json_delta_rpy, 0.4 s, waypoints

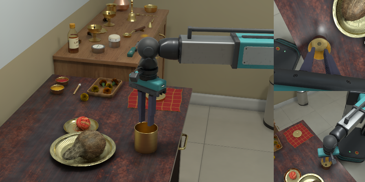R 608 -372 115, 0 0 -100, 28 -96 0, 29. Camera 1410 786 885, -50 -76 -42, -84 54 1

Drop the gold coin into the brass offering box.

{"arm": {"position": {"x": -0.2, "y": 0.0, "z": 73.0}, "grip": 0.54}}
